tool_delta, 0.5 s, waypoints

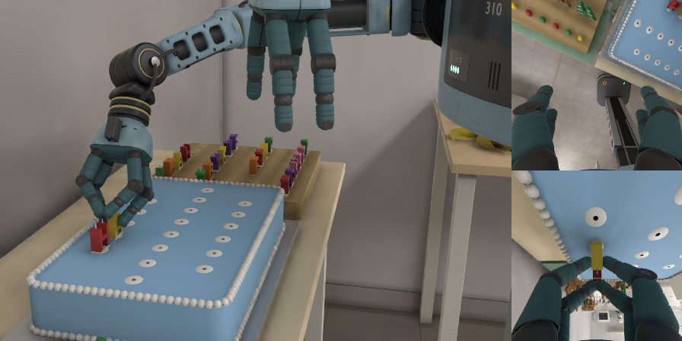R -200 337 829, -12 81 -58, 98 0 -21, 10, tips 18 -13 131, 19 14 131, -19 6 129, -19 -7 129. L 30 129 609, 0 100 0, -20 0 98, 112, tips 19 66 131, 19 -66 131, -19 -66 131, -19 66 131. Base. Camera 1314, 0 31 95, 100 -1 0

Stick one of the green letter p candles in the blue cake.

R494503463500500500513t500493500i500506500m500512502r500489502 L501500500 B500500500
